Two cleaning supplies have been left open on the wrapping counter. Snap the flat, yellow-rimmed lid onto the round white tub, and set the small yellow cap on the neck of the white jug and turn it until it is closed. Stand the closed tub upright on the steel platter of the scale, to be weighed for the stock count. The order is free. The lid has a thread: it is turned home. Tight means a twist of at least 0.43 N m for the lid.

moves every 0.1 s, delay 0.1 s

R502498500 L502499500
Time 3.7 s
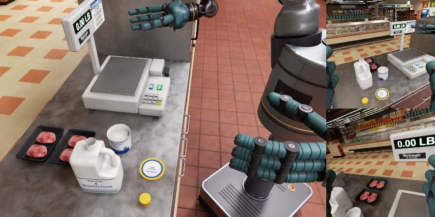C543 R472607519406507466469525592202t500381732i537616735m500616735r463616735e558491565 L558600351419506558559504581201t500620732i537383734m500383734r463383734e673495325

R501501497501500499500t500506500i500494500m500494500r500494500
R501505493502499497500t500511500i500489500m500489500r500489500
R500512486503498494500t500511500i500489500m500489500r500489500
R499518481505497490500t500509499i500489499m500489499r500489499
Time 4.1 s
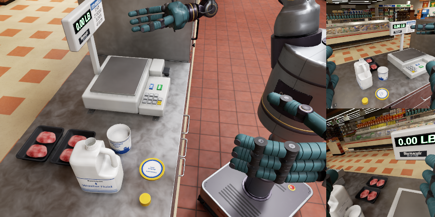C543 R471609517407510465468524592190t500389733i537608735m500608735r463608735e558491564 L558600351419506558559504581201t500620732i537383734m500383734r463383734e673495325

R498523475506497488500t500507499i500489499m500489499r500489499
R499526471508496486500t500506500i500489500m500489500r500489500 L502498500
R500528469509496485500t500506500i500488500m500488500r500488500
R501527469509496485500t500508500i500487500m500487500r500487500
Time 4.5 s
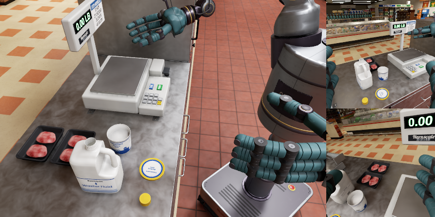C543 R470621506412528462467521592168t500398732i537594734m500594734r463594734e556488558 L558600351419506558559504581201t500620732i537383734m500383734r463383734e673495325

R502526467509496484500t500508500i500488500m500488500r500488500
R502525467509496484500t500509499i500488500m500488500r500488500
R503524466509495485500t500509499i500487500m500487500r500487500
R505524466509495485500t500510500i500488500m500488500r500488500e496491477
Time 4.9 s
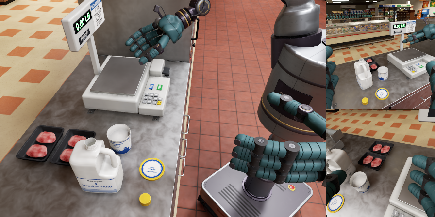C543 R471634492422549462466517593143t500407732i537579734m500579734r463579734e555483549 L558600351419506558559504581201t500620732i537383734m500383734r463383734e674495325

R506523465510495485500t500511500i500488500m500488500r500488500e495492475
R507522464510495485500t500511500i500488500m500488500r500488500
R506517468508495488500t500511500i500495500m500495500r500495500
R505512476506497491500t500512500i500495500m500495500r500495500
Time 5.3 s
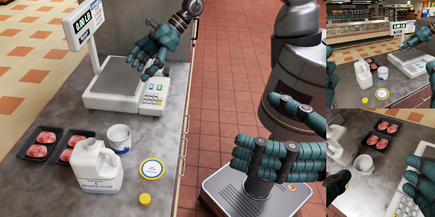C543 R473645478436568465462512592117t500419732i537564734m500564734r463564734e552481539 L558600351419506558558504581201t500620732i537383734m500383734r463383734e674495325

R504508484505498493500t500512500e494497475
R504507486504498494500t500511500e493496469
R504507485504497495500t500503500i500497500m500497500r500497500e493496463
R504509481504497495500i500499500m500499500r500499500e491498458
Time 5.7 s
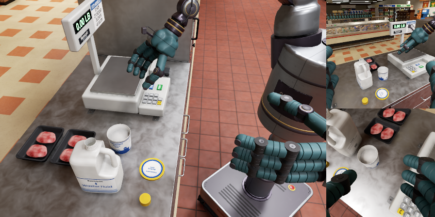C543 R475650470444576467460510591101t500432732i537561734m500561734r463561734e549479529 L558600351419506558558504581201t500620732i537383734m500383734r463383734e674495325

R505512477505497495500t500504500e490500455
R505513475505497495500t500510500i500496500m500496500r500496500e489502452
R507516470505496496500t500502500i500501500m500501500r500501500e489505447
R509519464505495496500t500504500i500499500m500499500r500499500e489508439
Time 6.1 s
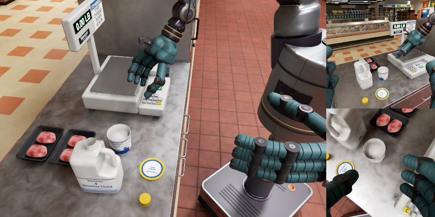C543 R476656461451582469455508589094t500437732i537559734m500559734r463559734e546479513 L558600351419506558558504581201t500620732i537383734m500383734r463383734e674495325

R510522460506495495500t500499500i500502500m500502500r500502500e492511431
R509522458506495494500e496511428
R508521457507495493500e499513429
R508521458508494492500e500515436
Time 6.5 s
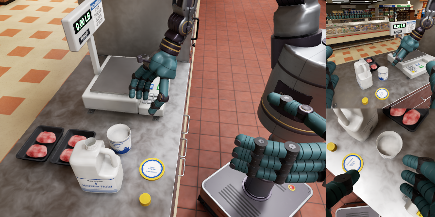C543 R480666444461587471449506586095t500437732i537560734m500560734r463560734e543482489 L558600351419506558558504581201t500620732i537383734m500383734r463383734e674495326

R508522458509494491500e499518447
R507524460509494491500e494523460
R506525460509494492500e486528476
R504526462508494492500e477534491 L500498502
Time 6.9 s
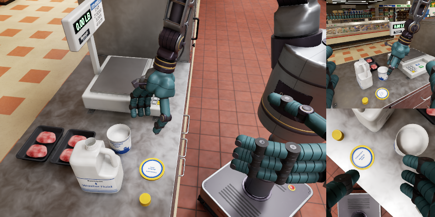C543 R484676427475595480442502582095t500437732i537560734m500560734r463560734e542489469 L558600350419506558558504581201t500620732i537383734m500383734r463383734e674495326

R503528463507494492500e471541497
R503530464507494491500e470546497
R501532469506494492500e472550494
R501532474505495492500
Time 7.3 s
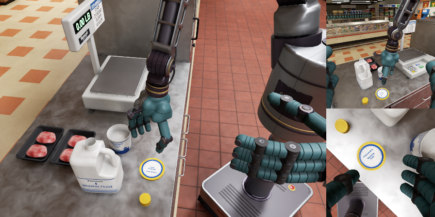C543 R485689411489599492436499576095t500437732i537560734m500560734r463560734e532504465 L558600351419506558558504581201t500620732i537383734m500383734r463383734e674495326

R501530483504495494500 L501498501
R500526489503496496500
R500520495502497497500
R500514499501498498500
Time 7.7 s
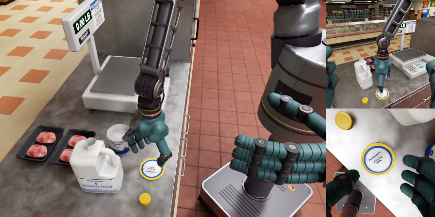C543 R485701404498600500431499572095t500437732i537560734m500560734r463560734e524522461 L558600350419506558558504581201t500620732i537383734m500383734r463383734e674495326

R500507500
hold
hold
hold
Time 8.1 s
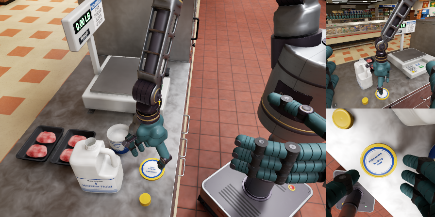C543 R485704404500600500430500571095t500437732i537560734m500560734r463560734e523528460 L558600350419506558559504581201t500620732i537383734m500383734r463383734e674495326

R501499502500500500500
hold
R500500501
R499506501
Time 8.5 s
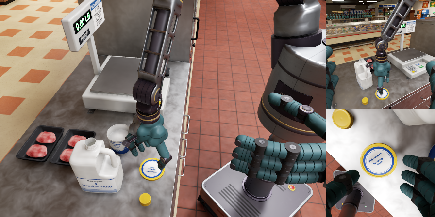C543 R485705404500600500430500571095t500437732i537560734m500560734r463560734e523528460 L558600350419506558559504581201t500620732i537383734m500383734r463383734e674495326

R500513501
R500520501e496522493
R500523500e497523491
R500522500e497523492
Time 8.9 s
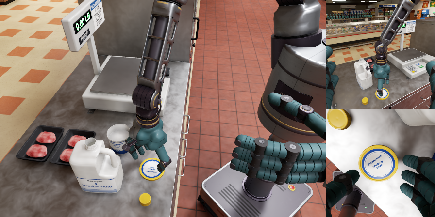C543 R485711404500600501430500571095t500437732i537560734m500560734r463560734e522533459 L558600350419506558559504581201t500620732i537383734m500383734r463383734e674495326

R500518501e498519494
R500514501e498517495
R500511501e499514495
R501509501
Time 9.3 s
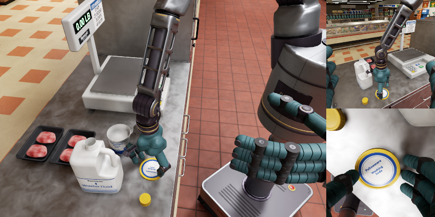C543 R485719404500600500430500571095t500437732i537560734m500560734r463560734e521540457 L558600350419506558559504581201t500620732i537383734m500383734r463383734e674495326

R502507501
hold
hold
Rt500500501i500499500m500499500r500499500
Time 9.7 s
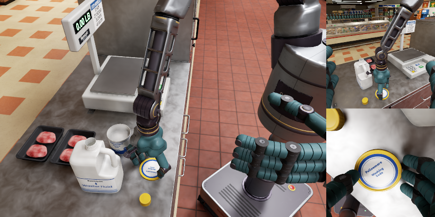C543 R485721404501600499430501571094t500438732i537560734m500560734r463560734e520542457 L558600351419506558559504581201t500620732i537383734m500383734r463383734e674495326

R500500501t500505500i500495500m500495500r500495500
R501499501
Rt500505500i500495500m500499500r500495500
Rt500505500i500495500m500501500r500495500
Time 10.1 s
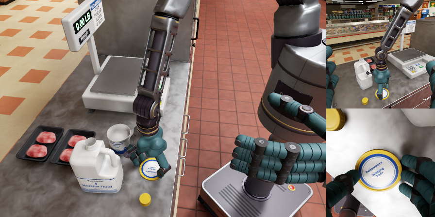C543 R485721403501600499430501571091t500439732i537556734m500559735r463556734e520542457 L558600350419506558559504581201t500620732i537383734m500383734r463383734e674495325

R500500502t500505500i500495500r500495500
Rt500505500i500495500r500495500
Rt500505500i500495500r500495500
Rt500505500i500495500r500495500
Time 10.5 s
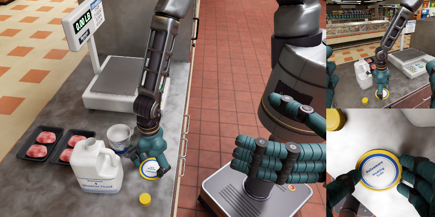C543 R485721403501600499430501571089t500442732i537551735m500560735r463551735e520542457 L558600350419506558559504581201t500620732i537383734m500383734r463383734e674495326

Ri500495500r500495500
Rt500505500i500495500r500495500
Rt500505500i500495500r500495500
Rt500501500i500495500r500495500
Ri500494500r500499500
Rt500501500
Rt500501500i500494500
hold
Rt500501500i500493499
Ri500493499
Rt500501500
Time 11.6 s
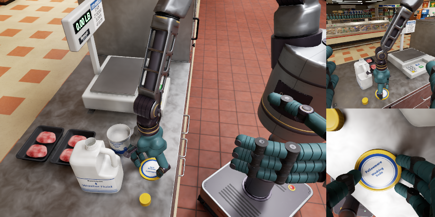C543 R485721404500600500430500571090t500442732i537544735m500559735r463546735e520541457 L558600350419506558559504581201t500620732i537383734m500383734r463383734e674495326

Rt500503500i500497499m500499500r500498500
Rt500506499i500496499m500497500r500497499
Rt500508499i500494499m500496500r500496499
Rr500496499
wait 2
R501493502
R501484503500499500500
R498470505
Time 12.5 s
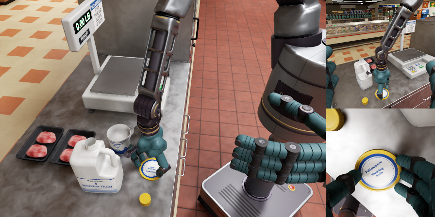C543 R485720404500600500430500571086t500442732i537545735m500556735r463546735e521541457 L558600350419506558559504581201t500620732i537383734m500383734r463383734e674495326

R496459508500499500500e502474512
R492452513500498499500e502470518
R490451517501498499500e501472524
R483453522501498499500e498478529
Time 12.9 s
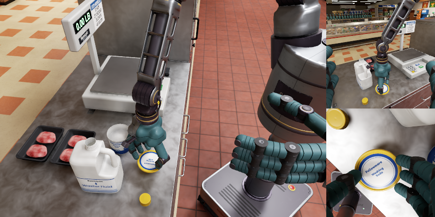C543 R483706406499600499428500570086t500442732i537545735m500556735r463546735e522528462 L558600350419506559559504581201t500620732i537383734m500383734r463383734e674495326

R478458525e497483530
R472465530500498498500e495490531
R469473534e493498531
R467483538501498499500
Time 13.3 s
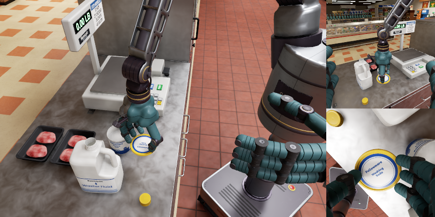C543 R475689416499600500426500568086t500442732i537545735m500556735r463546735e522517474 L558600350419506558559504581201t500620732i537383734m500383734r463383734e674495325

R466490540
R469496541500498500500
R473499539
R478500533500499500500e493512517
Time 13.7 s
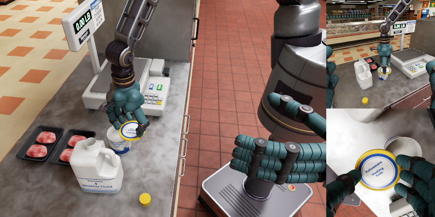C543 R461684431500600500425500566086t500442732i537545735m500556735r463546735e519519487 L558600351419506558559504581201t500620732i537383734m500383734r463383734e674495326

R482501525e495511510
R486500517e496510505
R491501511e497509502
R496499506
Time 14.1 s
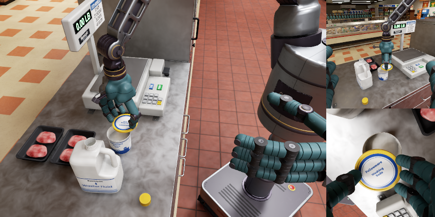C543 R453685442501600500424501565086t500442732i537545735m500556735r463546735e517522494 L558600351419506558559504581201t500620732i537383734m500383734r463383734e674495326

hold
R501498500500499501500
hold
hold
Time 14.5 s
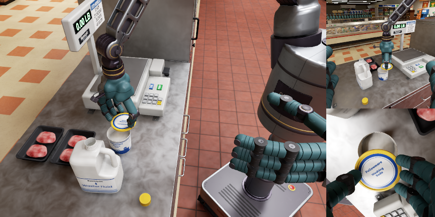C543 R451685443500600500424500565086t500442732i537545735m500556735r463546735e517523495 L558600351419506558559504581201t500620732i537383734m500383734r463383734e674495326

R501498501
hold
R501497501
R502497501
R502497501
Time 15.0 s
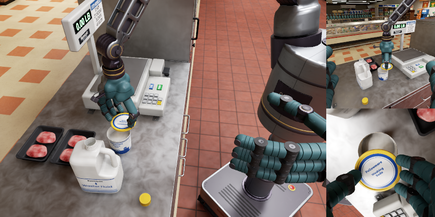C543 R451685443500600500423500564086t500442732i537545735m500556735r463546735e517522495 L558600351419506558559504581201t500620732i537383734m500383734r463383734e674495326

hold
hold
R496501495e495514497
R491503489e492522497
R489506485e492525491
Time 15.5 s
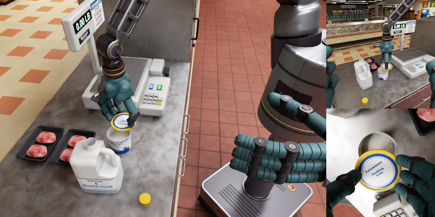C543 R451685443500600500423500564086t500442732i537545735m500556735r463546735e517523495 L558600351419506558559504581201t500620732i537383734m500383734r463383734e674495326

R489506485e494522488
R492507488e495520489
R495506493500500501500
R498507497
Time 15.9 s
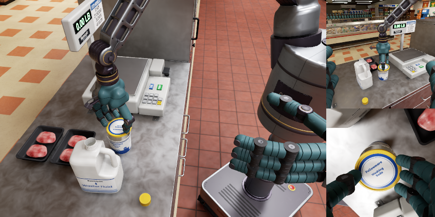C543 R446688437501600500423501564086t500442732i537545735m500556735r463546735e514531492 L558600351419506558559504581201t500620732i537383734m500383734r463383734e674495326

R500508499
R501509500
R501509500
R501508501
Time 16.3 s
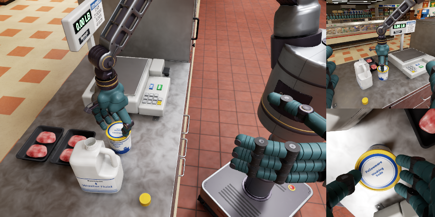C543 R445693436501600500423500564086t500442732i537545735m500556735r463546735e513536490 L558600351419506558559504581201t500620732i537383734m500383734r463383734e674495326

R501506501
R501502501
hold
hold
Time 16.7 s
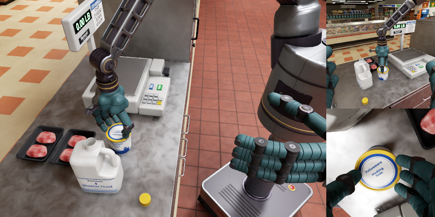C543 R445695436500600500423500564086t500442732i537545735m500556735r463546735e513537490 L558600351419506558559504581201t500620732i537383734m500383734r463383734e674495326

hold
R501502501
R501503501
R501505501
R501507501
R501508501
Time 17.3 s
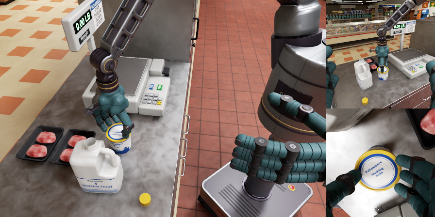C543 R445695436500600500423500564086t500442732i537544735m500556735r463546735e513537490 L558600351419506558559504581201t500620732i537383734m500383734r463383734e674495326

R501509501
R501510501
hold
hold
R501511501
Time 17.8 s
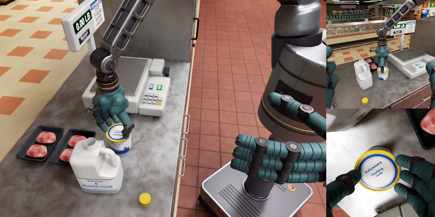C543 R445695436500600500423500564086t500441732i537544735m500556734r463545734e513537490 L558600351419506558559504581201t500620732i537383734m500383734r463383734e674495325

R501513501
R501515501
R501516501
R501516500
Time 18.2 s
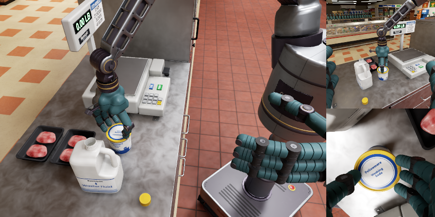C543 R445695436500600500423500564086t500441732i537544735m500556734r463545734e513538490 L558600351419506558559504581201t500620732i537383734m500383734r463383734e674495325

hold
hold
R502507500
R502499500
R501497500
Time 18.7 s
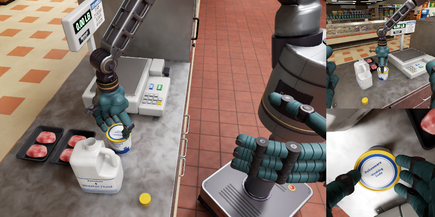C543 R445695436500600500423500564086t500441732i537544735m500556734r463545734e513538491 L558600351419506558559504581201t500620732i537383734m500383734r463383734e673495325

Ri500495499
R501497501t500500501i500505500m500506500r500506500
Rt500485501i500520501m500517501r500521501
R501496501t500475500i500534500m500524500r500534500
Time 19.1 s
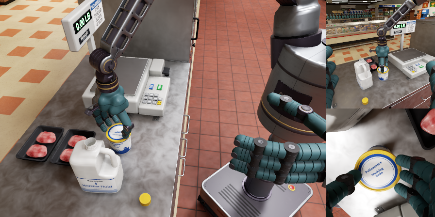C543 R445695436500600500423500564089t500442732i537546735m500559735r463548735e513537491 L558600351419506558559504581201t500620732i537383734m500383734r463383734e674495326

Rt500476499i500532499m500520499r500530499
Rm500511499r500518499
hold
Rt500497500r500502500
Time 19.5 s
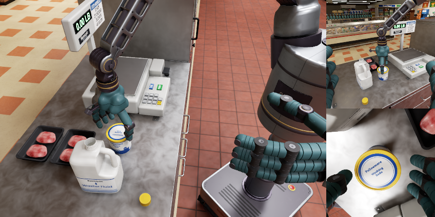C543 R445694436500600500423500564133t500419732i537579735m500580734r463580734e513536491 L558600351419506558559504581201t500620732i537383734m500383734r463383734e674495326

R501498501
hold
R501499501499500501500
R502501501498500502500
R502503502496500504500
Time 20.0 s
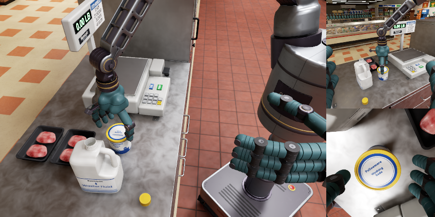C543 R445694436500600500423500564137t500416732i537581734m500581734r463582735e513536491 L558600351419506558559504581201t500620732i537383734m500383734r463383734e674495326

R503505502494500505500
R503508503491500507500e501493515
R504511503488500509500
R505513503487500511500
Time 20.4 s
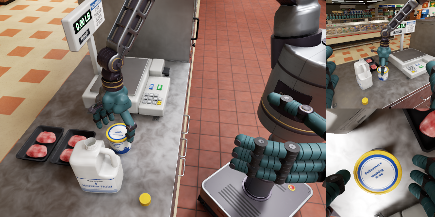C543 R445697436493599492423500564137t500416732i537581734m500581734r463582735e513533496 L558600351419506558559504581201t500620732i537383734m500383734r463383734e674495325

R505514504485500512500
R506515502484500513500
R505516504485500513500
R506514501486500511500
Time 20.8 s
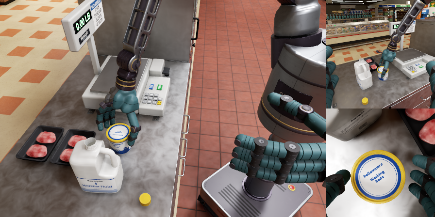C543 R446705436475592470423499564137t500416732i537581734m500581734r463582735e514531502 L558600351419506558559504581201t500620732i537383734m500383734r463383734e674495325

R505511502488500509500
R504509502491501507500t500507500i500495500m500495500r500495500e496516502
R503506502494500505500e497513502
R502503501496500503500i500495500m500495500r500495500e497512500
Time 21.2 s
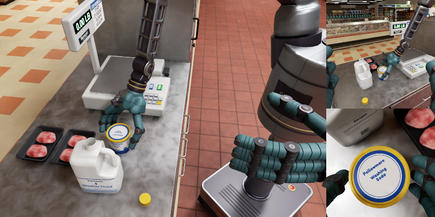C543 R447709436465584458423500564136t500417732i537581734m500581734r463581734e513534503 L558600351419506558559504581201t500620732i537383734m500383734r463383734e674495325

Rt500502500i500495500m500495500r500495500
Ri500495500m500495500r500495500
R501499500t500501500i500495500m500495500r500495500
Rt500503500i500495500m500495500r500495500
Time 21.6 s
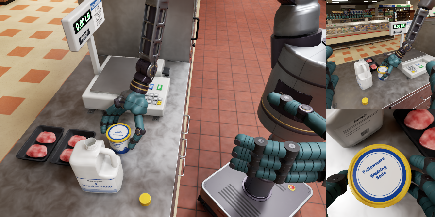C543 R447710436463581455423500564124t500421732i537574734m500574734r463574734e512536503 L558600351419506558559504581201t500620732i537383734m500383734r463383734e674495325

Rt500504500i500495500m500495500r500495500
Rt500504500i500495500m500495500r500495500
Rt500504500i500495500m500495500r500495500
Rt500505500i500495500m500495500r500495500
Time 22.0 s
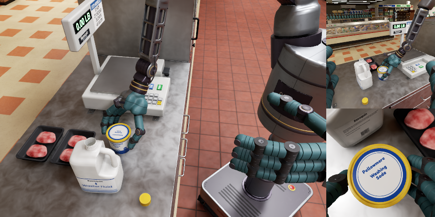C543 R447710436463581455423500564114t500425732i537568734m500568734r463568734e512536503 L558600351419506558559504581201t500620732i537383734m500383734r463383734e674495325

Rt500505500i500495500m500495500r500495500
Rt500505500i500495500m500495500r500495500
Rt500505500i500495500m500495500r500495500
Rt500505500i500495500m500495500r500495500
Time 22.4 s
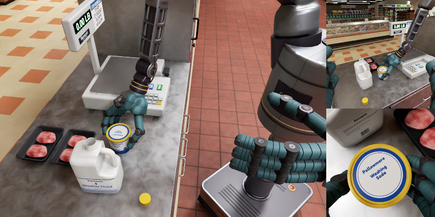C543 R447710436463581455423500564105t500429732i537563734m500563734r463563734e512536503 L558600351419506558559504581201t500620732i537383734m500383734r463383734e674495325

Rt500505500i500495500m500500501r500495500
Rt500499500i500495500m500501500r500495500
Rt500499500i500495500r500495500
Ri500495500r500495500
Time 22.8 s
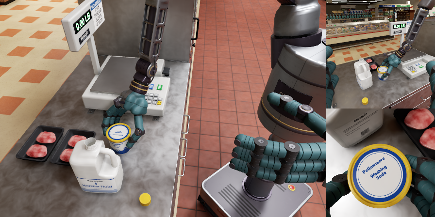C543 R447710436463581455423500564101t500433732i537557734m500562735r463557735e512536503 L558600351419506558559504581201t500620732i537383734m500383734r463383734e674495325

Ri500500501r500495500
Ri500501500r500495500
Rr500495500
Rt500504500i500498500m500498500r500499500
Rt500511499i500494499m500494499r500496499
Rt500519498i500490498m500491499r500492498
Rt500519497i500490498m500490499r500490498
Rt500520497i500488498m500489499r500488498
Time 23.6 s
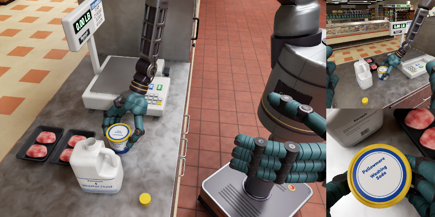C543 R447711436463581455423500564098t500434732i537554734m500560734r463552734e512536503 L558600351419506558559504581201t500620732i537383734m500383734r463383734e674495325

hold
hold
R501490502e501497505
R500481505e503489509
